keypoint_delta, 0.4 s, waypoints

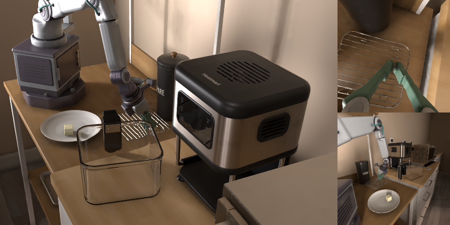R -32 750 1218, 42 88 23, 51 -1 -86, 3. Camera 1548, 2 50 87, 100 -4 0

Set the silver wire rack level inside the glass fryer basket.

R474400485521500455504500458
